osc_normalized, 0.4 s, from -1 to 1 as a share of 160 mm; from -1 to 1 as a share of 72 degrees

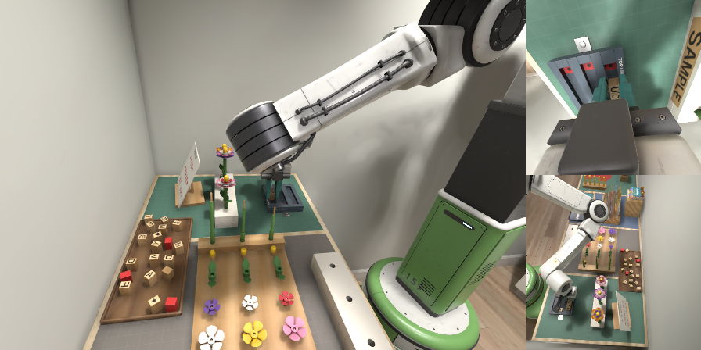R 480 -315 41, 0 0 -100, 98 -21 0, 22. Base. Camera 798 305 508, -35 -79 -49, -93 36 8

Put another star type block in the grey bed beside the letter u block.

[0.000, 0.000, 0.000, 0.000, 0.000, 0.000, 0.28, 0.000, 0.000, 0.000]
